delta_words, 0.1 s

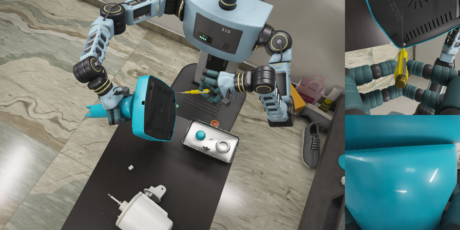R -89 983 504, 58 71 -39, -41 -15 -90, 16, tips 19 -17 110, 19 15 108, -19 9 106, -19 -9 106. L 135 925 600, -85 50 17, -46 -85 26, 6, tips 19 10 107, 19 -12 107, -19 -5 108, -19 5 108. Camera 1157, 4 88 47, 100 -5 0

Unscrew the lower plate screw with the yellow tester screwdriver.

R up 2 tipright 1 close 15t500507495i500483480m500487485r500511489 L left 5 up 10 away 1 tipaway 30 ccw 18 tipright 7 close 6t500487490i497519482m500520480r500480480
